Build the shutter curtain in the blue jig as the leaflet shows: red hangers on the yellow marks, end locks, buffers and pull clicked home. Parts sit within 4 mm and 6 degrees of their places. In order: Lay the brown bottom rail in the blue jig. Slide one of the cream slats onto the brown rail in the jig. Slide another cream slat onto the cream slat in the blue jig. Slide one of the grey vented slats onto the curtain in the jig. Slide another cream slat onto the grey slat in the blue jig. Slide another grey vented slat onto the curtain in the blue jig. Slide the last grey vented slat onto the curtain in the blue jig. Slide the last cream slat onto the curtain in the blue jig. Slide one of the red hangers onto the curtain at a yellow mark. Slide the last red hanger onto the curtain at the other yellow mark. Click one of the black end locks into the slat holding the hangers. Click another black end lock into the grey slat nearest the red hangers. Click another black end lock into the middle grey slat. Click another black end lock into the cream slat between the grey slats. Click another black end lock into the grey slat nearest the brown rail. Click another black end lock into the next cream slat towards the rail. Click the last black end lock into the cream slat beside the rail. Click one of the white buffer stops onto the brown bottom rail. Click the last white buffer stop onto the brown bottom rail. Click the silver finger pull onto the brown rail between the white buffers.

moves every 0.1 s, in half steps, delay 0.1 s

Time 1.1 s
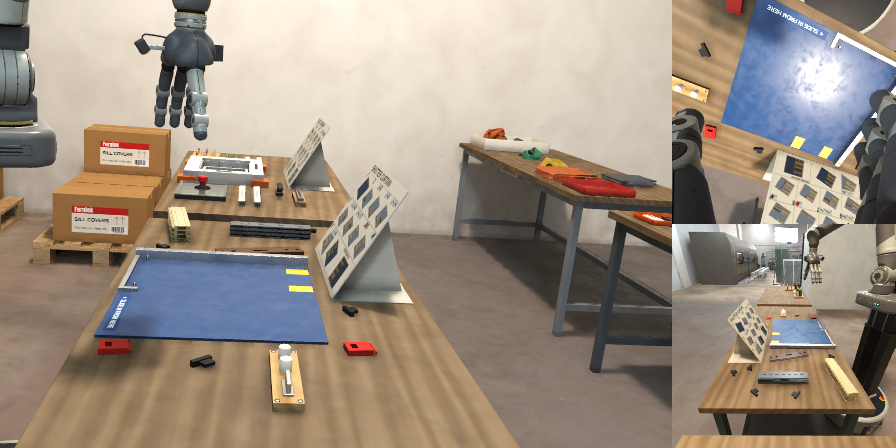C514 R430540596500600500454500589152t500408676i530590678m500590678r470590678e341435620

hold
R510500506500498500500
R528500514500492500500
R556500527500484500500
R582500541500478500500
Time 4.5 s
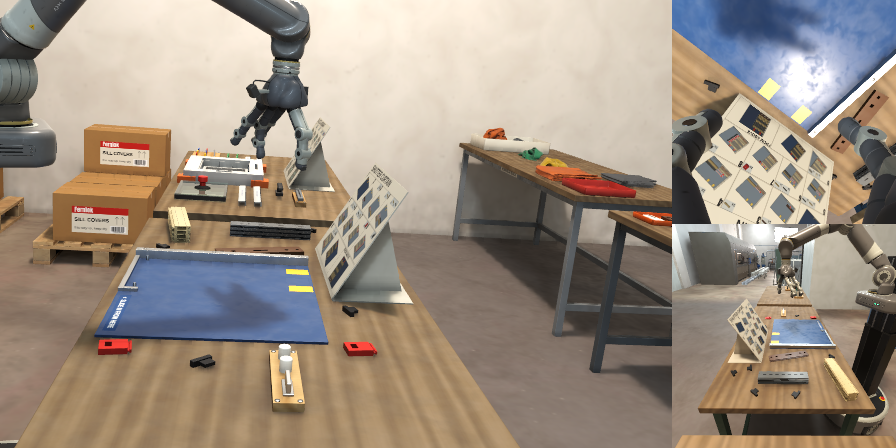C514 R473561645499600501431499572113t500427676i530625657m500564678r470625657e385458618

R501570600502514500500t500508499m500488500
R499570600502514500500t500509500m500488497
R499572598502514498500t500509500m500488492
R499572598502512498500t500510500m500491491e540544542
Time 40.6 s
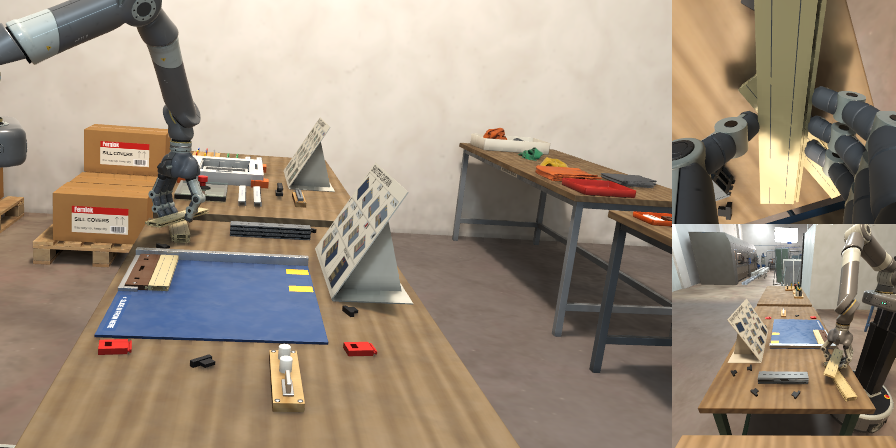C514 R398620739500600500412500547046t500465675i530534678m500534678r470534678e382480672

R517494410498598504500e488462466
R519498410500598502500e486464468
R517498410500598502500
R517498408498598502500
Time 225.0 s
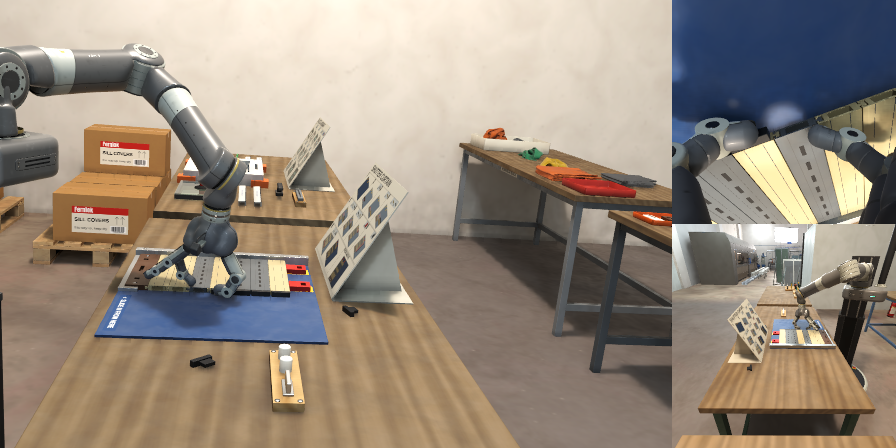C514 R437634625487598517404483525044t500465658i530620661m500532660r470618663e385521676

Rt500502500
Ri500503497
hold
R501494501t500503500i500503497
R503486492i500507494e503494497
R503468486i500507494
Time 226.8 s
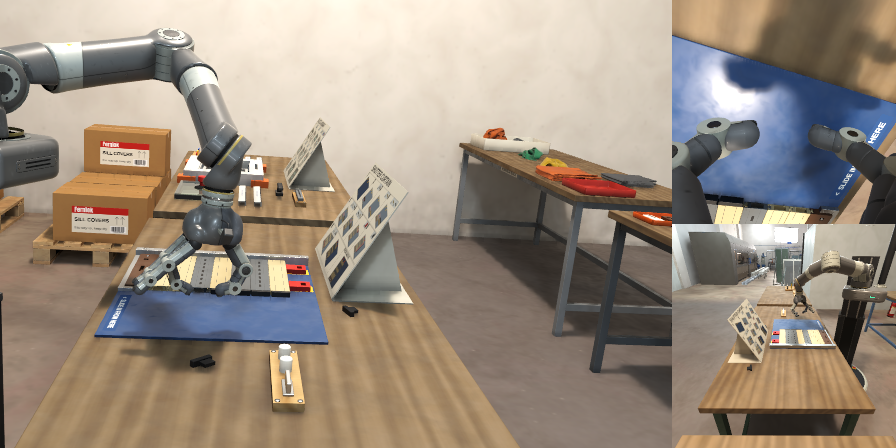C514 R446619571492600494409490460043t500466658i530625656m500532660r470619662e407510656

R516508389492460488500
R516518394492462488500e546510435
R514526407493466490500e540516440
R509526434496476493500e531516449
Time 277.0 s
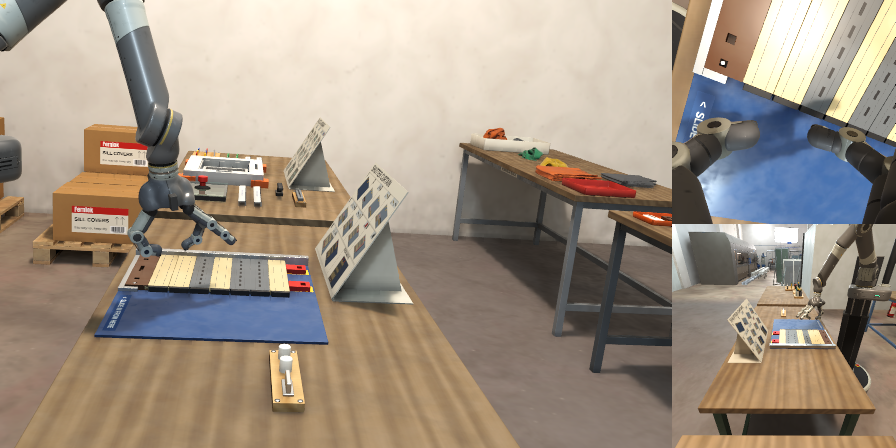C514 R420613621508598520588483545042t500466658i530621660m500532660r470624657e369462634

Rm500501501
Rt500493507m500507507
Rt500476518m500525517
Rt500458520m500545518
Rt500452511m500548510
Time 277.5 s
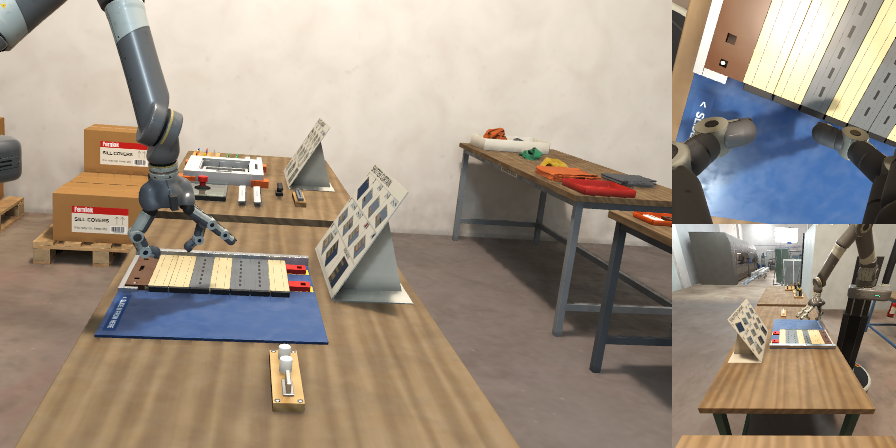C514 R420613621508598520588484545060t500458666i530621660m500542669r470624657e369462634

Rt500468502m500531501
Rt500481497m500514498
Rt500492498
Rt500495498
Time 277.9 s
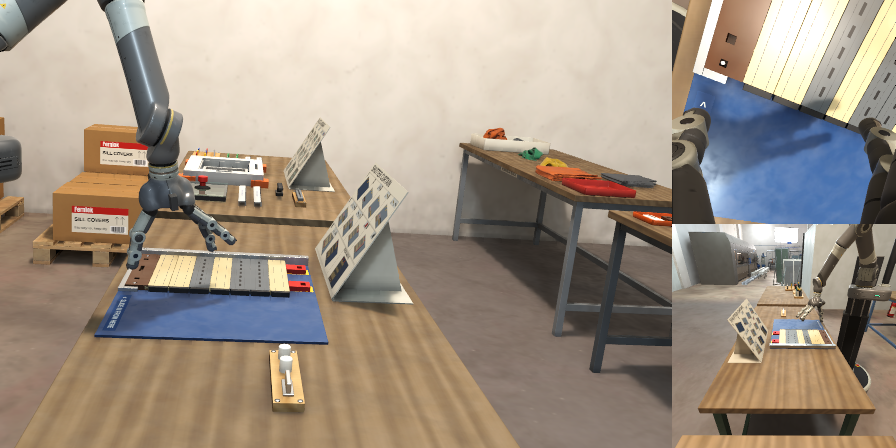C514 R420613621508598520588484545152t500412677i530621660m500589679r470624657e369462634

R503500497t500502499i500504497m500496500
R513500485499502501500t500511499m500488500
R528502468497504500500t500511500m500489500
R550504445496506501500t500510499m500490499
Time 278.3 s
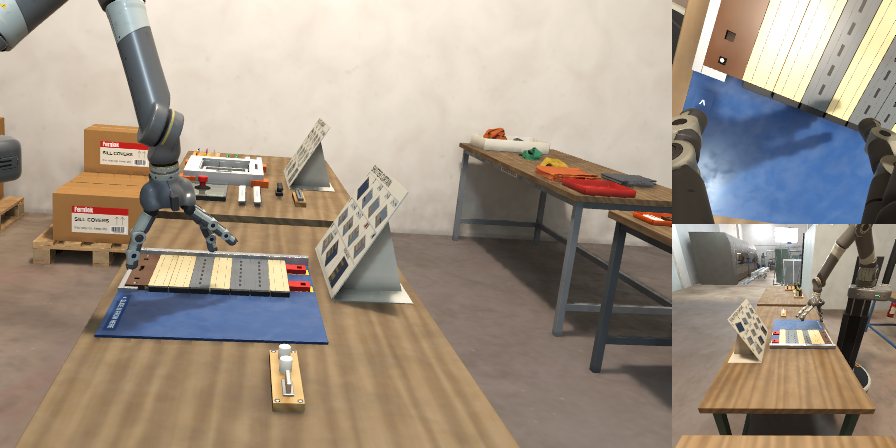C514 R421613619508598519588484545148t500413676i530623658m500585679r470624657e370462634

R568504426496510501500t500508499m500490499
R576504415496512501500t500507500m500489500
R580504409494512503500t500506500m500488500e557542482
R580504409493512501500t500507500m500488500e557546482
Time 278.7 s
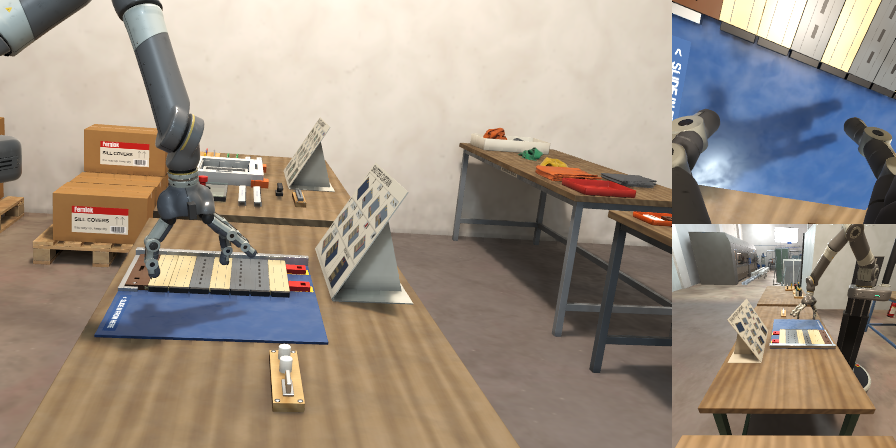C514 R435614604508598516591486539122t500425676i530625657m500570678r470624657e381468630

R578504411493514501500t500507500m500488500e556546475
R578504411493514501500t500508500m500488500e556548469
R580504409493512501500t500508500m500488500e555550465
R581504411496512501500t500509500m500488500e555554462
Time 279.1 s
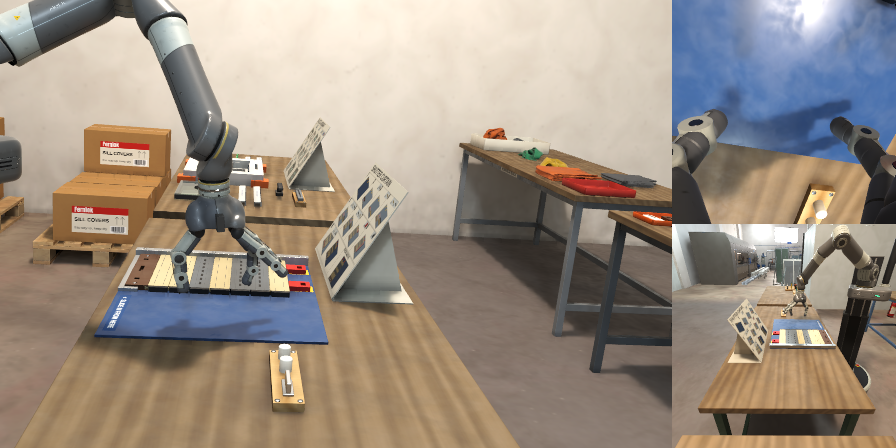C514 R453615584507599510595490530100t500432676i530625657m500556678r470624657e394479625

R579506412496512501500t500509500m500488500e552554457
R580506409493512501500t500510500m500488500e550556451
R578504411493512501500t500510500m500488500e547560448
R578504414494512500500t500509500m500488500e544562442
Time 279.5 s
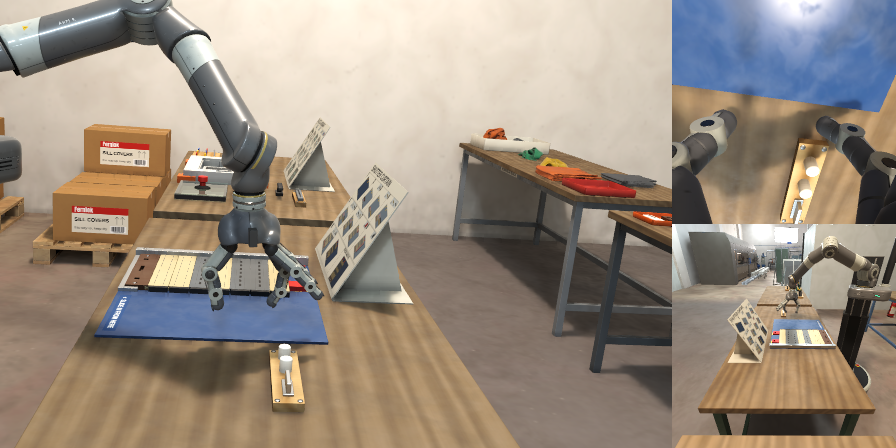C514 R471616563505600505597494522076t500442676i530625657m500541678r470624657e406492614

R572504419494512500500t500511500m500494500
R553504440497508500500t500511500m500495500
R535500462499506499500t500512500m500496500
R516498482t500512500
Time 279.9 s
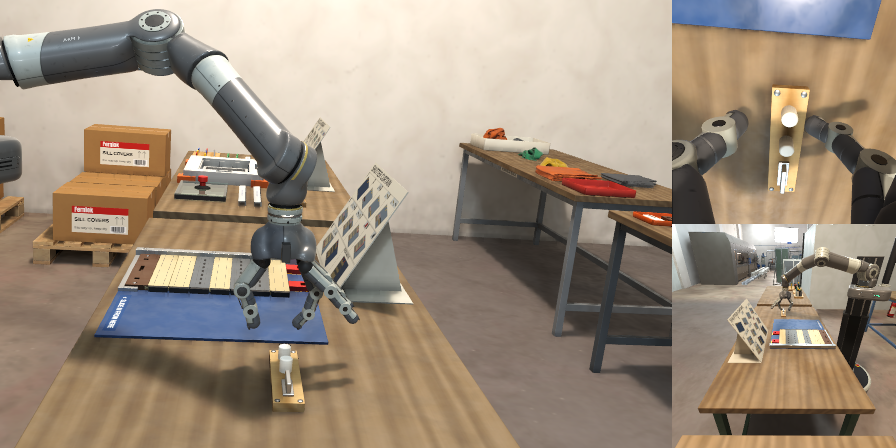C514 R486617546503600501599497514054t500454676i530625657m500531678r470624657e415505601

R504500496t500513499
R501500501499500499500t500502499i500499501m500496499r500499501
Rt500501499i500495504m500496499r500495504
Rt500501500i500500499m500499500r500501500
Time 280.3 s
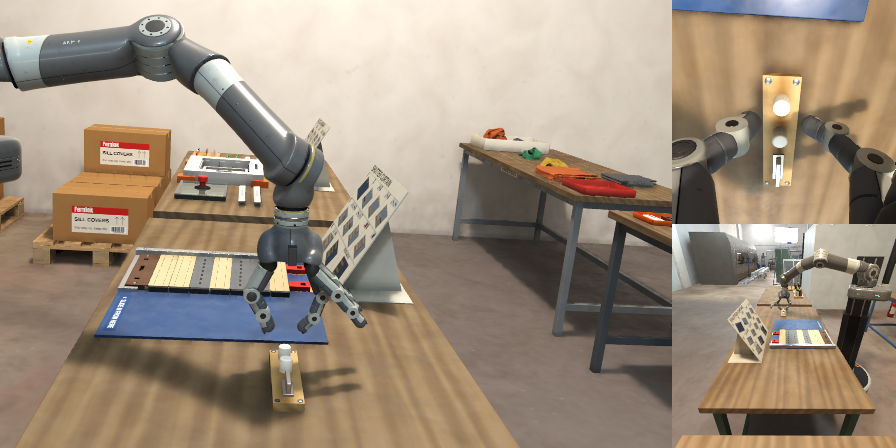C514 R488617543503600501599497512038t500466676i530625657m500527678r470624657e416507599

R500502500t500505499i500499501m500497499r500499501
R500512500t500508499i500495504m500492498r500495504
R499526501t500502501i500502499m500503501r500502499
R499536501t500501500i500502498m500501500r500502498
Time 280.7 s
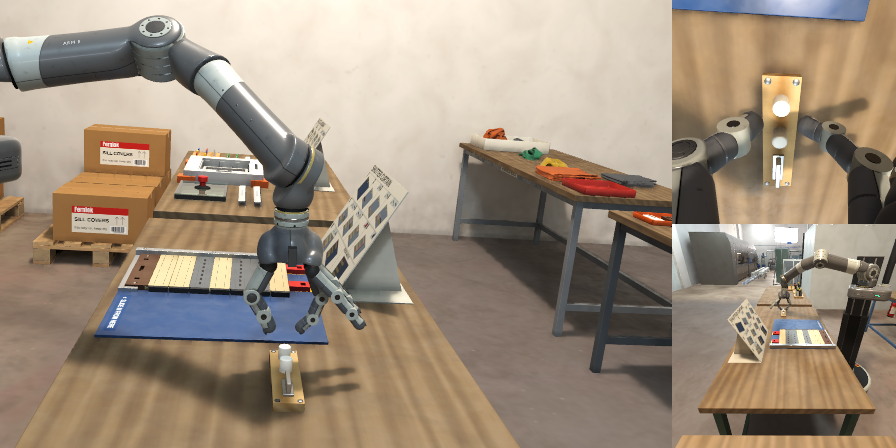C514 R488619543503600500599497512031t500468675i530622659m500522677r470621660e416507599

R499542499t500500501i500504496m500506502r500504496
R499536499r500502498
R500524500i500503497m500503501
Ri500503497
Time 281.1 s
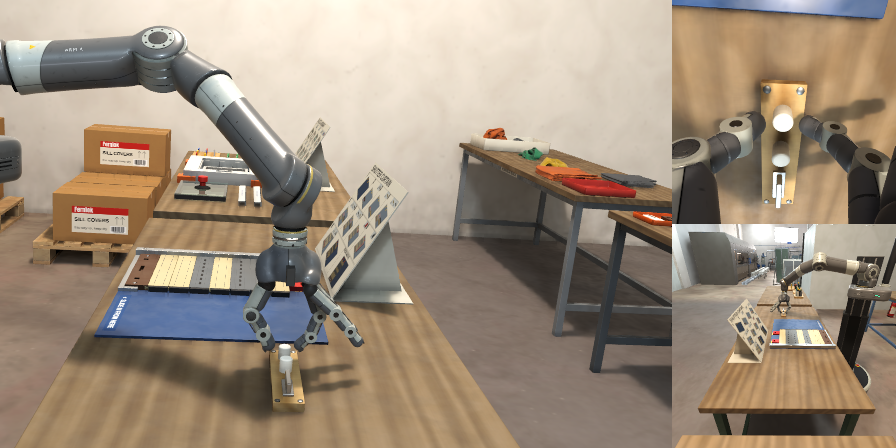C514 R488627543503600500599497512033t500470676i530620661m500526678r470624657e417512598

Ri500503497
hold
R500500500i500506495
Rt500505500m500495500
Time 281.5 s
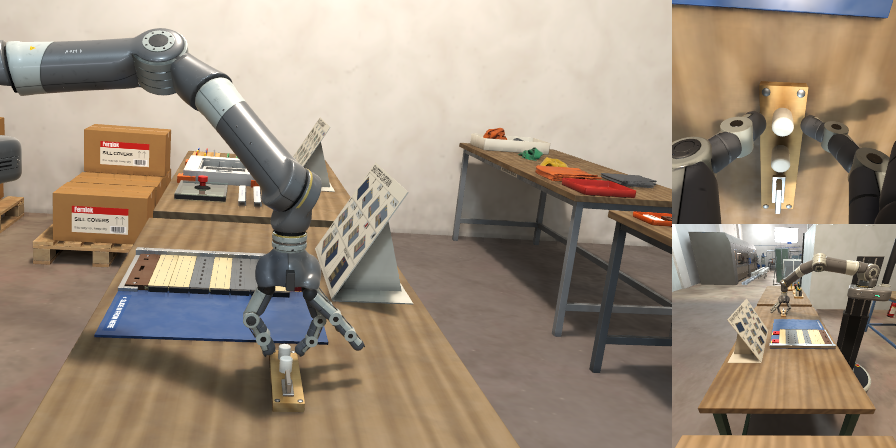C514 R488628544503600500599497512034t500470676i530618663m500527678r470625657e417513598

Rm500494500
Rt500506500m500494500
Rt500506500m500494500
Rt500505500
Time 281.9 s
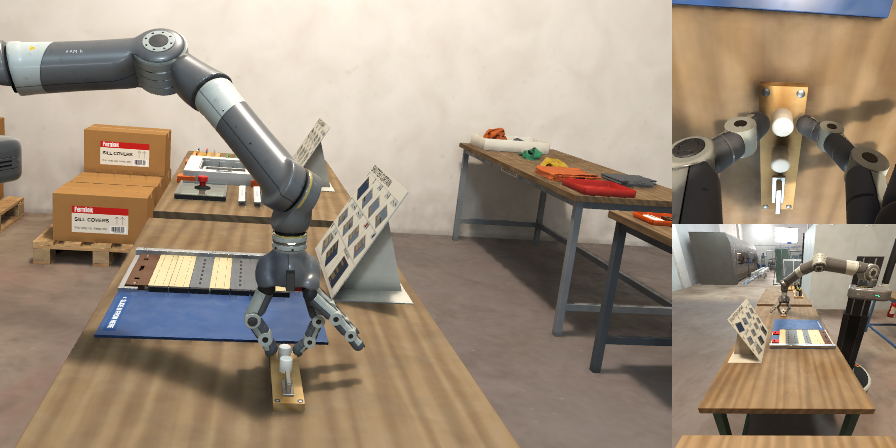C514 R488628544503600500599497512024t500474676i530624657m500522678r470625657e417513598

Rt500503499m500496499r500499501
Rt500506498i500498502m500490496r500496504
Rt500509496i500493506m500484493r500493506
R499498501i500490508r500493506
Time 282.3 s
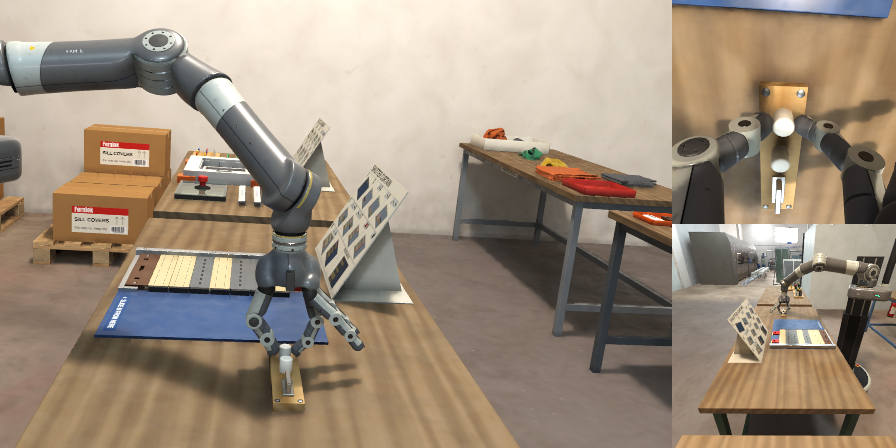C514 R488628544503600500599497512018t500478676i530624657m500519678r470624658e417513598

R499486501t500510496i500491507m500484494r500492506
R499472501i500492506r500492506
R490468510i500492505m500484494r500492506e492478518
R478470526i500492505r500492505e488472534
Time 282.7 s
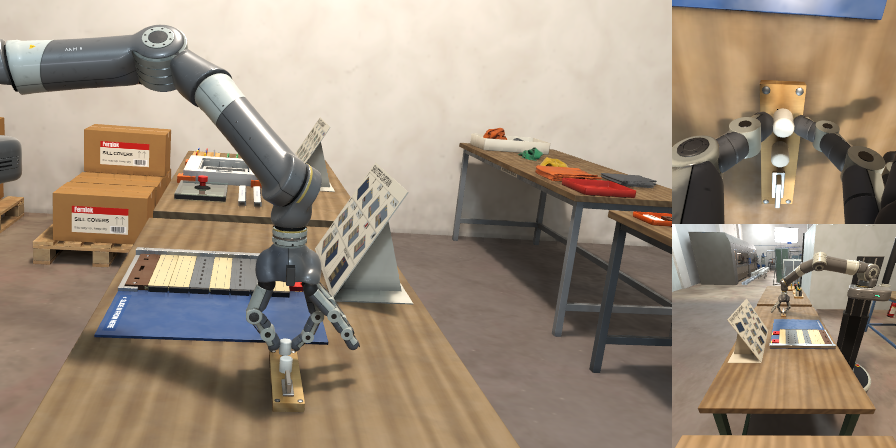C514 R488625544504600500599496512016t500478675i530614666m500518677r470614665e417510598

R463478554i500492505r500492505e477460554
R445484576i500492505r500492505e466454572
R433490590i500493504r500492505e458454583
R427492595e450452582
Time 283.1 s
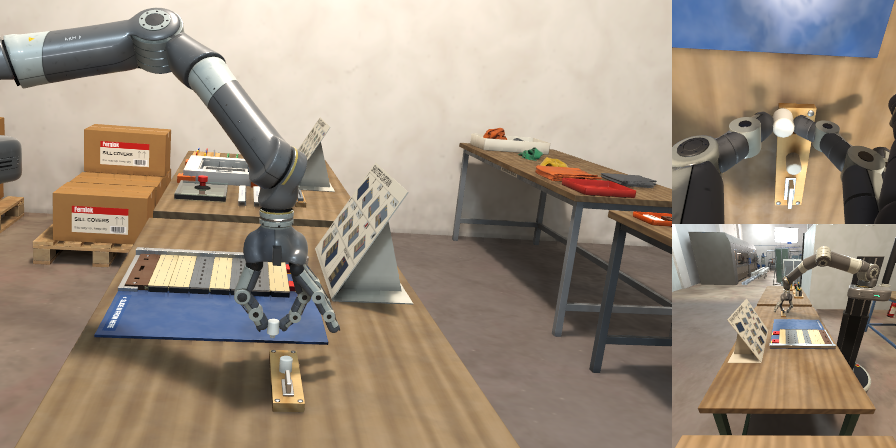C514 R480620555504600501599496512016t500478675i530604672m500518677r470605672e411502610

R427494598e446456577
R429496597e442464576
R429498597i500498501r500500499e439470573
R427500598e437470567
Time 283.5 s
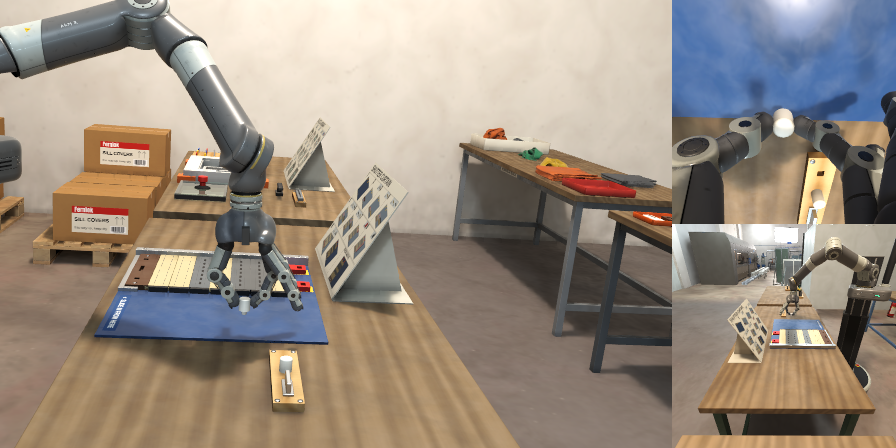C514 R464619576504600500599496512016t500478675i530599675m500518677r470599675e399492628

R426500597r500499500e433472563
R426498597r500496502e429474561
R429498597e424476557
R429498597e423480553
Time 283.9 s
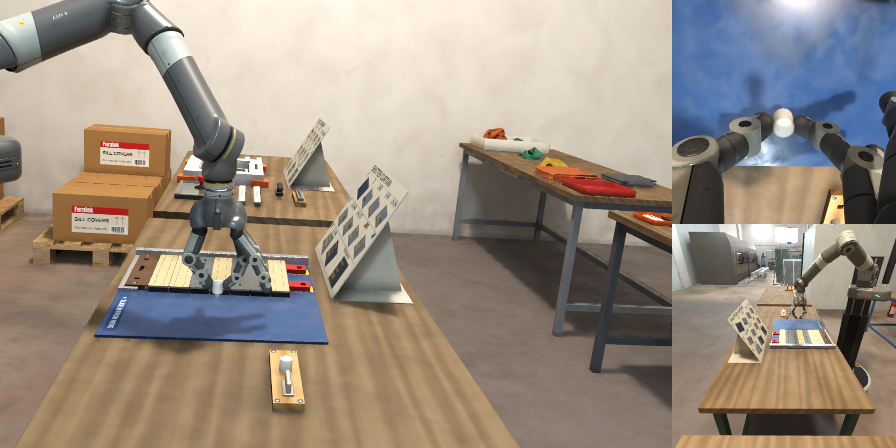C514 R447618598504600500599496512016t500478675i530598675m500518677r470597675e384485642

R429498597e418482550
R429498597e416484545
R427498598e412484541
R429496597e411488537
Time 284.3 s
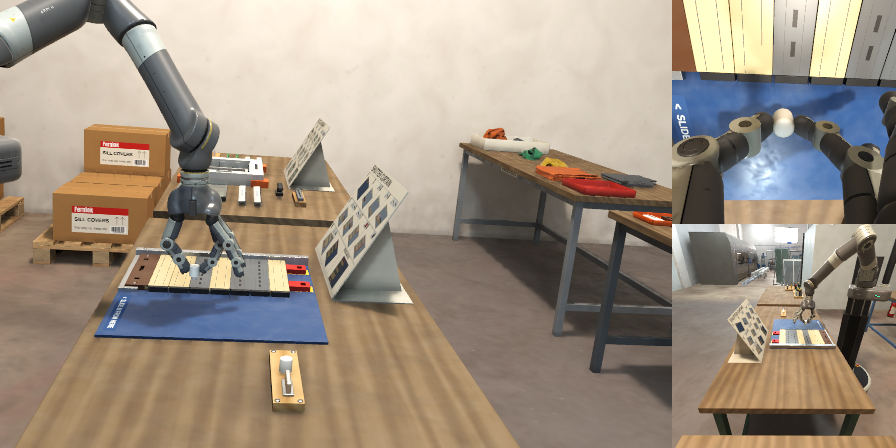C514 R431618620504600500599496512016t500478675i530598675m500518677r470595677e365481654

R427496595500500500500
R429496597
R427496598
R429496597
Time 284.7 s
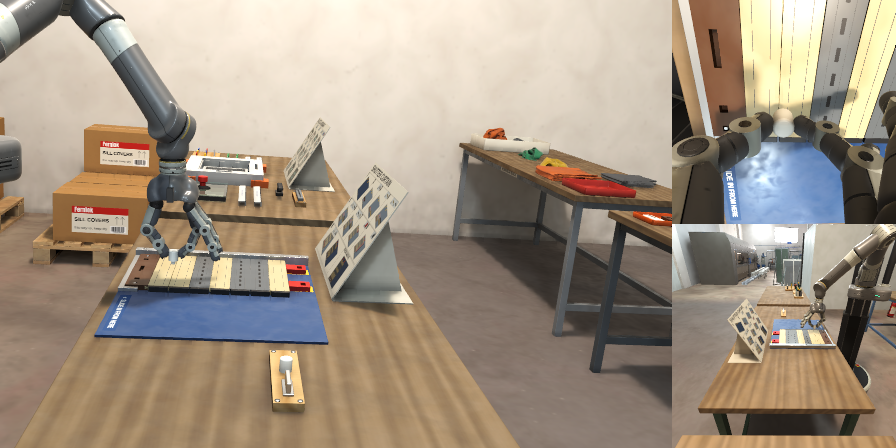C514 R415617642505600500599495512016t500478675i530598675m500518677r470595677e344478661

R429496594e412506514
R432498591e416510513
R444500574e436508508
R460502554e457508504
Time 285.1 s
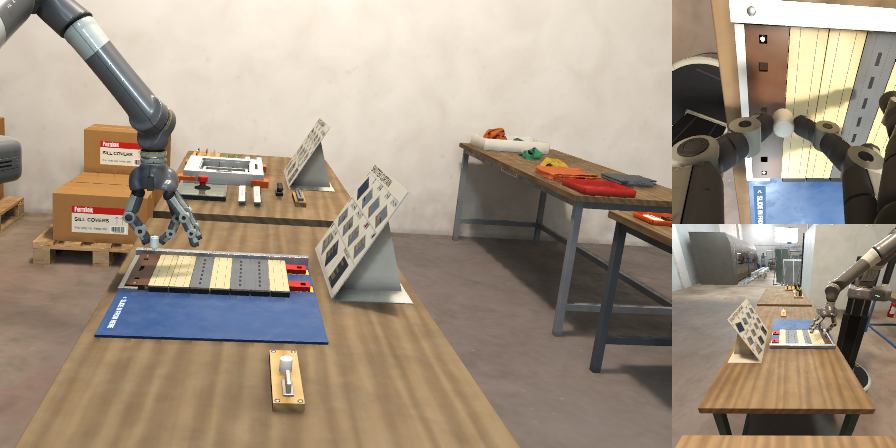C514 R399616663505600500599495512016t500478675i530598675m500518677r470595677e324479664

R481514529
R494524511
R498518504
R500506500
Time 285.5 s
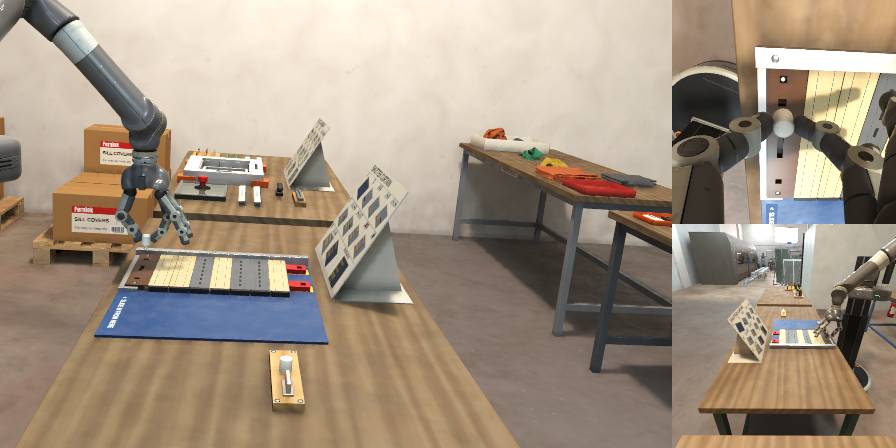C514 R393619671504600500599496512016t500478675i530598675m500518677r470595677e318482666

hold
hold
R501512499
R501522499
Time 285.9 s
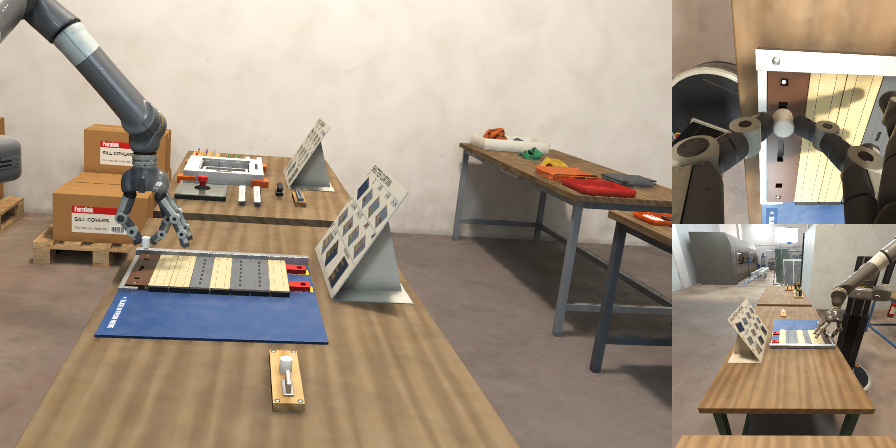C514 R393620671504600500599496512016t500478675i530598675m500518677r470595677e319483666

R503524500
R503520500
R501516499
R499512499
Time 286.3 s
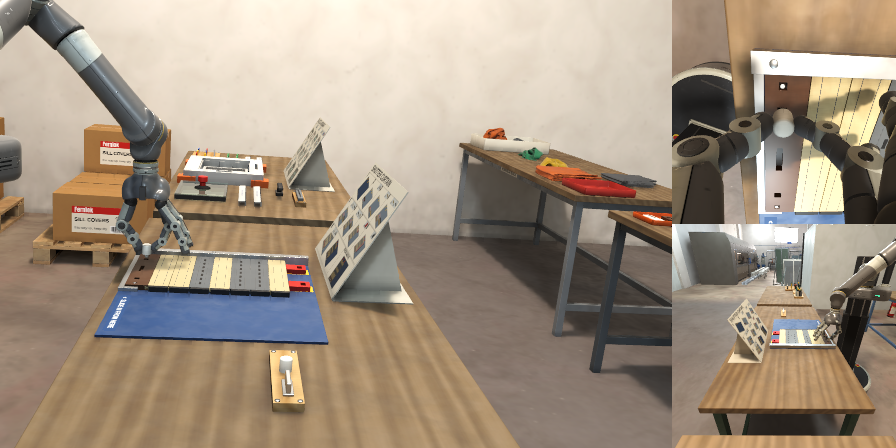C514 R394625671504600500599496512016t500478675i530598675m500518677r470595677e321486668

hold
hold
hold
R501504501t500512495i500499500m500481492
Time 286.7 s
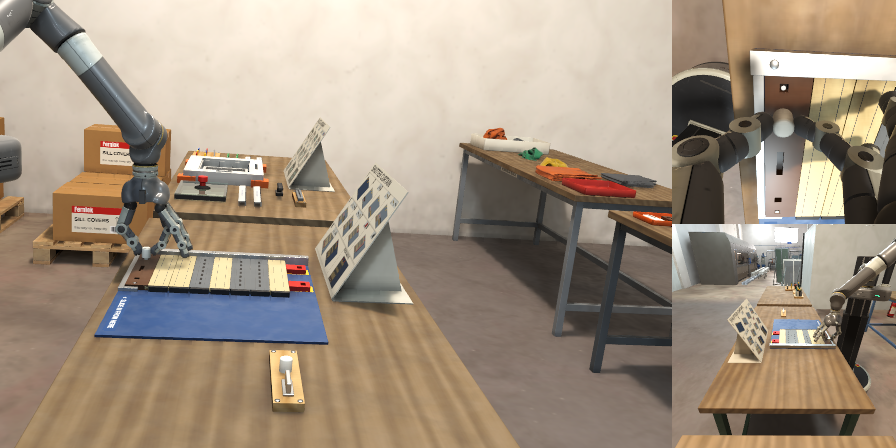C514 R394626671504600500599496512016t500478675i530598675m500518677r470595677e321487668

R501510501t500513495m500480492
R500512500i500499500
R500508500t500513495i500498501m500479491
R500512500
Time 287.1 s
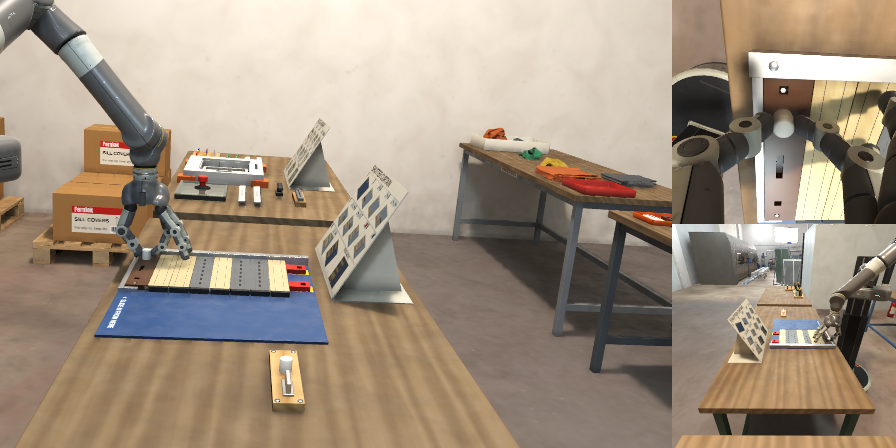C514 R394628671504600500599496512016t500479675i530596676m500518677r470595677e322488669

R500514500t500513495m500478491
Rt500514495m500477491
Rt500516494m500476490
Rm500475489
hold
Rt500512496m500481493
R501508499t500504499m500493498
R501506499t500499500m500501500
R500504500t500498500m500502500
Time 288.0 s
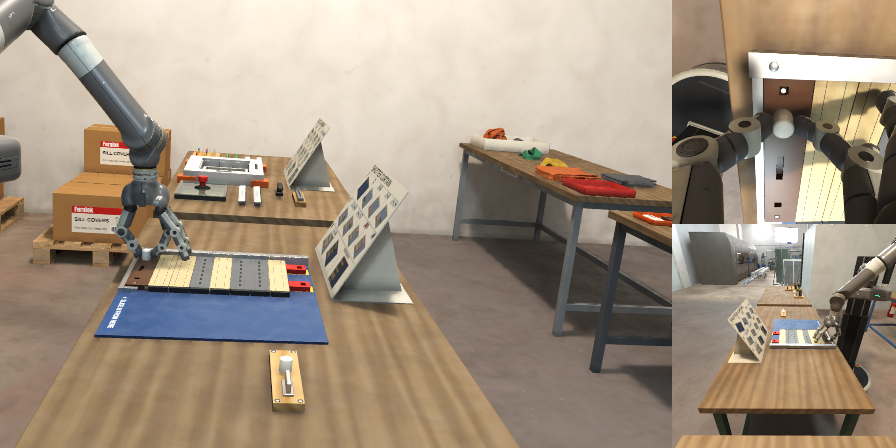C514 R394628671504600500599496512017t500478675i530595677m500518677r470595677e322488669

R500500500t500497500m500503500
R500498500t500496500m500504500
R500496500t500494500i500515492m500507500r500515492
R500494500t500495501i500517491m500506501r500522487
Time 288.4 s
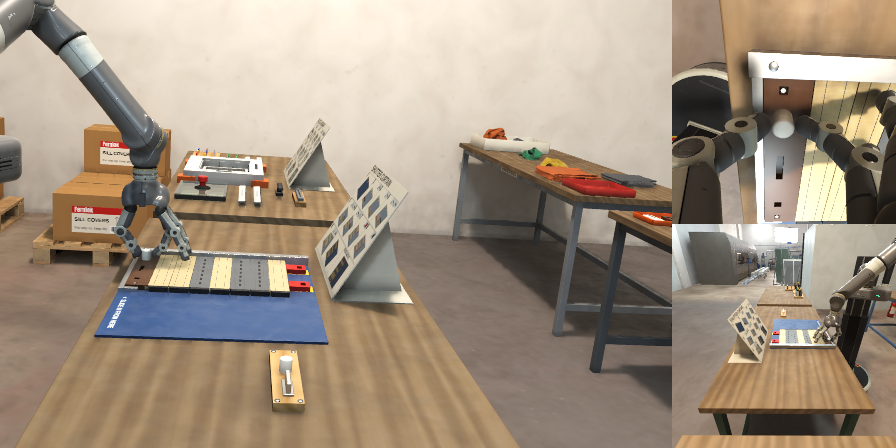C514 R394628671504600500599496512024t500474675i530595676m500522677r470595676e322488669

R500492500t500497501i500516490r500522486
R500476500i500513491r500514490
R503458497i500511491r500509492
R509458486i500510492r500506495e495474486
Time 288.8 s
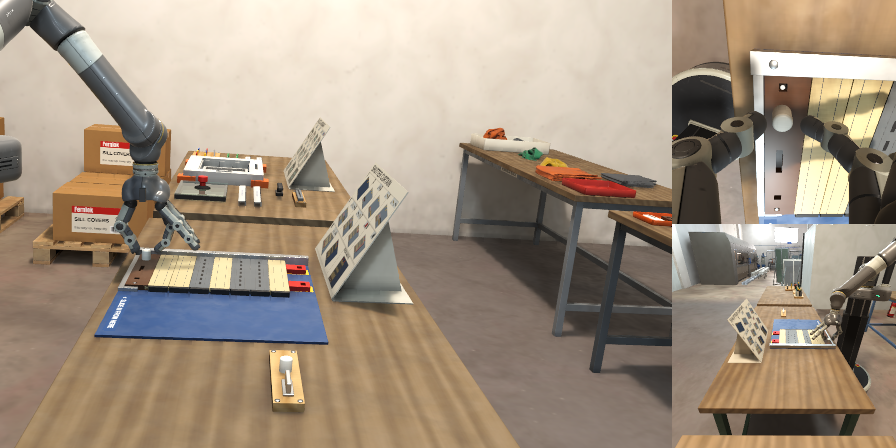C514 R394624671504600500599496512033t500471676i530617664m500527678r470620662e321486668

R518470472e509480489
R536486447r500502498e536484491
R555494424i500503497e563488491
R564498407r500501499e580490489
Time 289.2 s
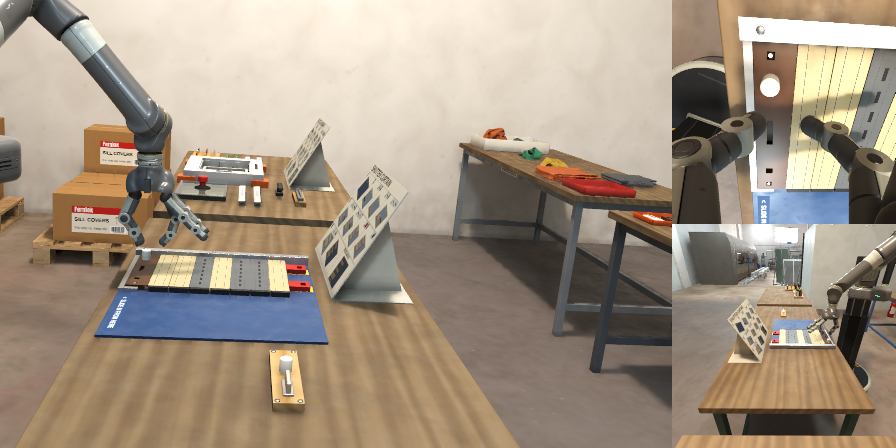C514 R400618662504600500599496512033t500470676i530623658m500527678r470623658e324481665

R567500402r500503497e587492485
R568500400i500504497e590496482
R568498400r500504496e590500476
R568498400i500502498e589502472
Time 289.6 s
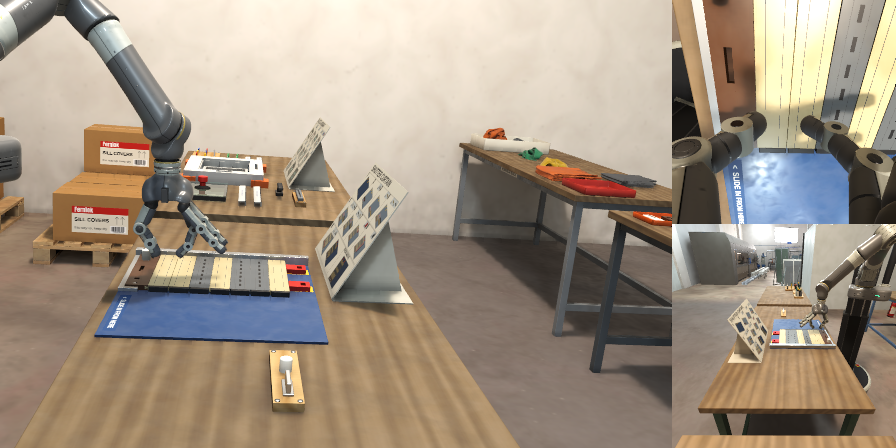C514 R415618640504600501599496512033t500470676i530623658m500527678r470621660e343479661

R569500400i500501499e589506466
R569500400e588508462
R567498399e585512459
R569498400e582514456
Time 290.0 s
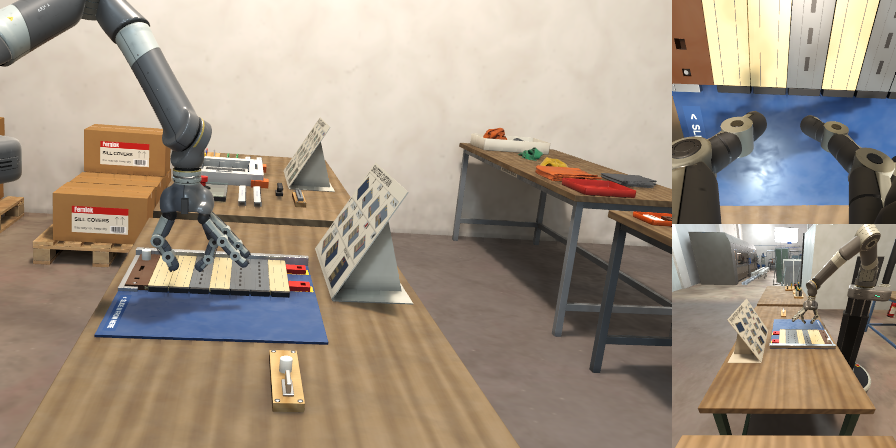C514 R430618617504600501599496512033t500470676i530625657m500527678r470622660e364480654

R569500400e581516452
R568500400e580520448
R569498400e574522445
R567498399e570524440
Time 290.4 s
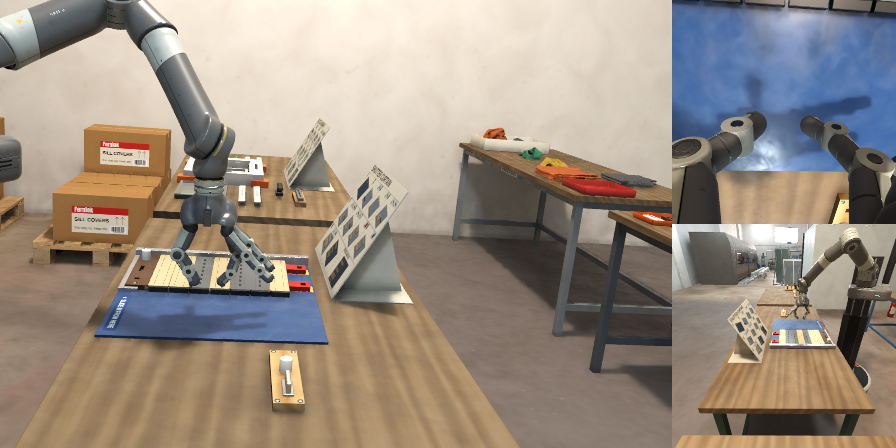C514 R446618595503600500599497512033t500470676i530625657m500527678r470622660e382484643

R568498400e567526434
R567498402e563528433
R568498400e560530430
R568500400e558536427
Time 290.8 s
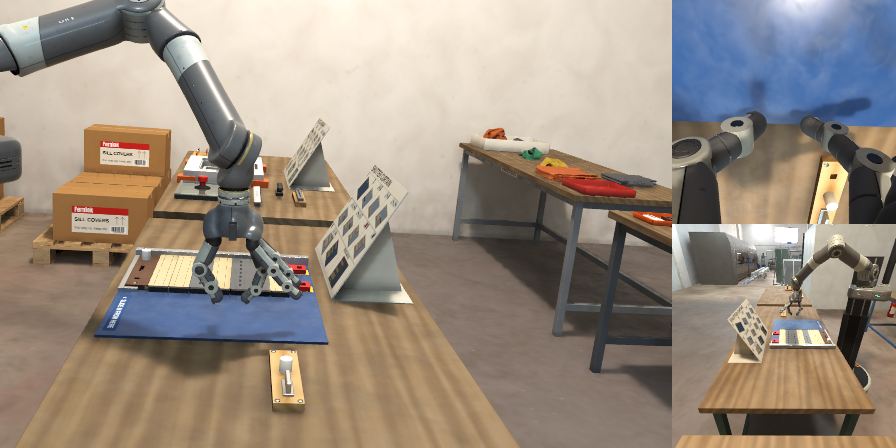C514 R461618572503600500599497512033t500470676i530625657m500527678r470622660e398490628

R567500402
R567498402
R567498402
R566500403
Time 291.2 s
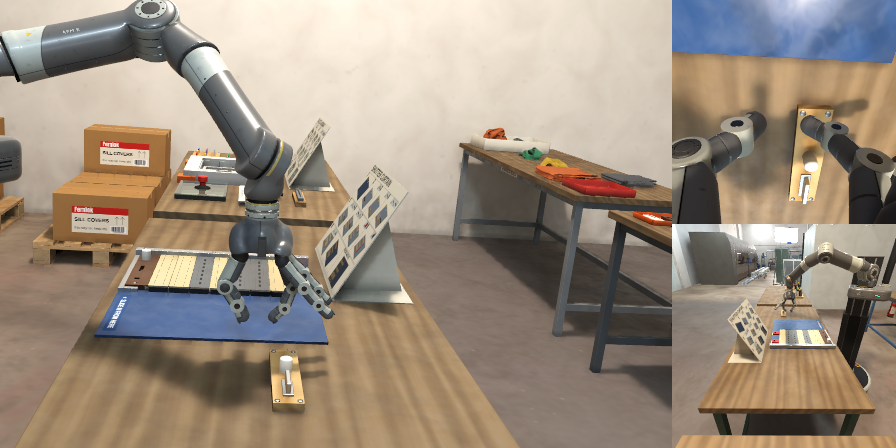C514 R476618550503600500599497512033t500470676i530625657m500527678r470622660e410498611

R561498410
R548498431e522540436
R531498454
R515500481
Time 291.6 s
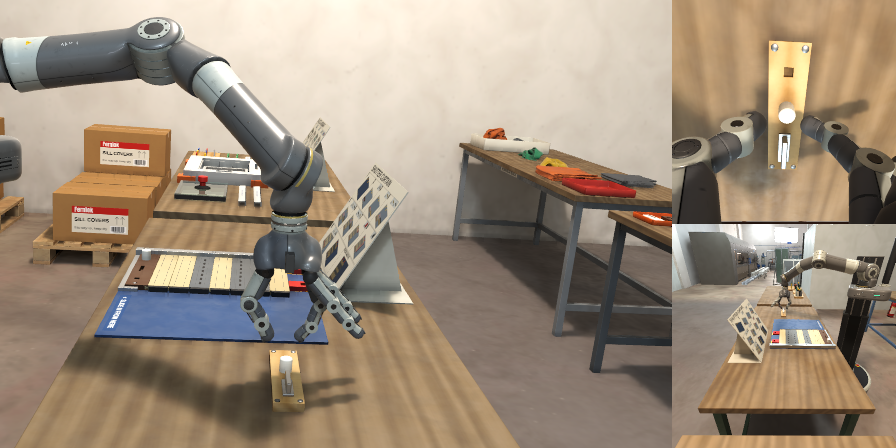C514 R488617532503600500599497512033t500470676i530625657m500527678r470622660e417508592

hold
R500498503500500500500
R500498503
hold
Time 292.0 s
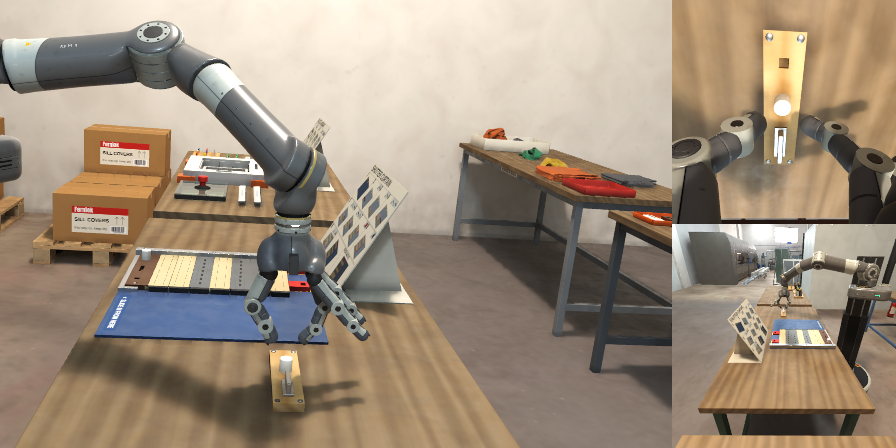C514 R489617531503600501599497512033t500470676i530625657m500527678r470622660e418509589

R500502500
R500512500
R500526500
R501538501
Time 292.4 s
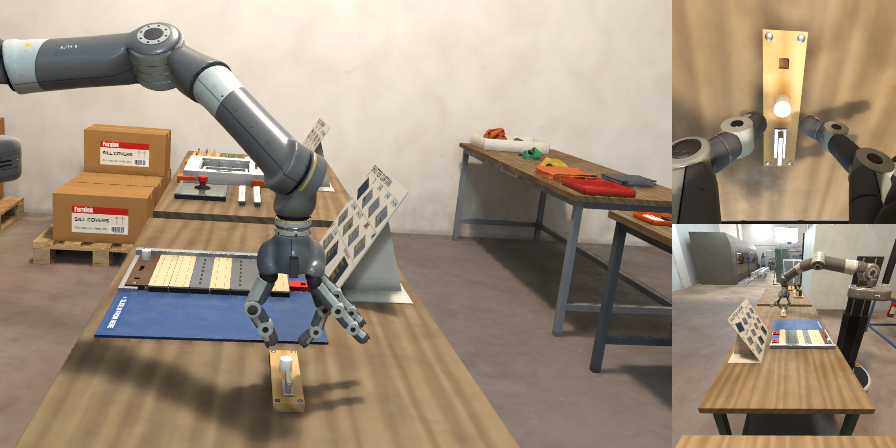C514 R489619531503600500599497512033t500470676i530625657m500527678r470622660e418510589

R499544501
R497536500
R500522500
R500510500
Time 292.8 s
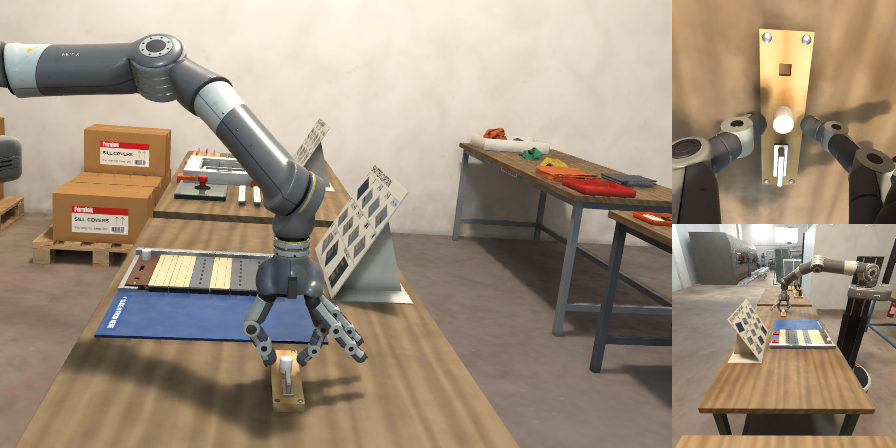C514 R489628531503600501599497512033t500470676i530625657m500527678r470622660e419515588

hold
hold
hold
Rt500505500m500495500r500503497
hold
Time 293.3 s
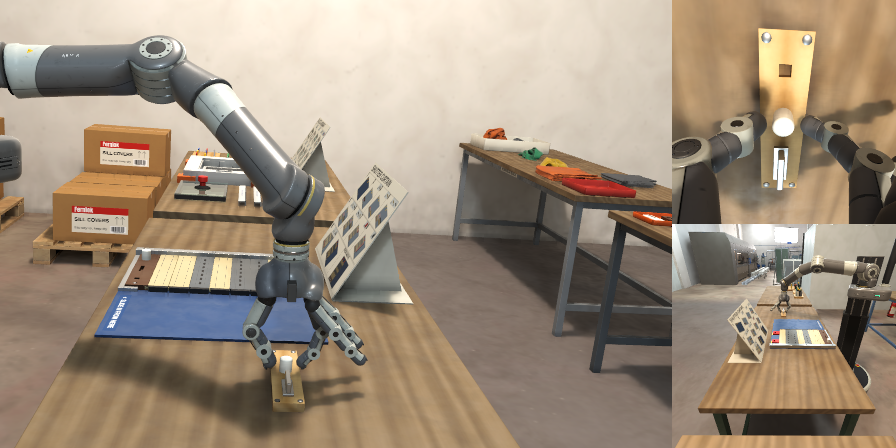C514 R489628531503600501599497512033t500470676i530625657m500527678r470622660e419516588

Rt500505500m500495500
Rt500505500m500495500
Rt500505500m500495500
Rt500501500m500498500
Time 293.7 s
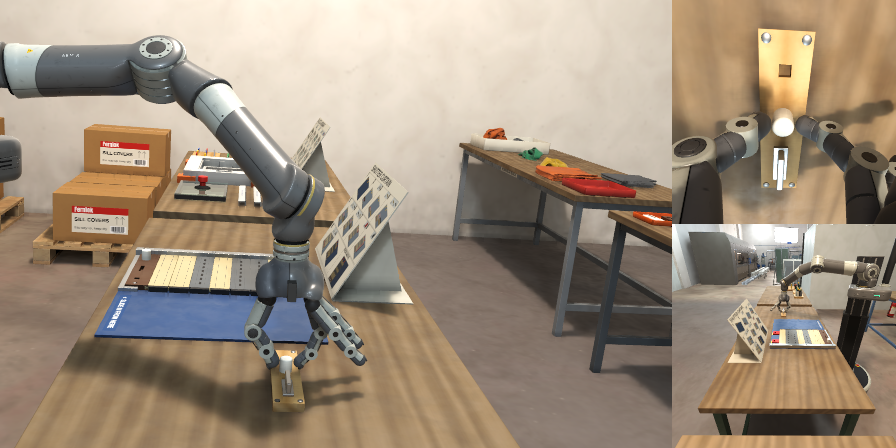C514 R489628531503600500599497512022t500476676i530625657m500521678r470621661e419516588

Rt500505498i500497503m500492497r500502498
Rt500509496i500493506m500486494r500498501
Rt500511496m500483493r500494504
Ri500492506r500494505
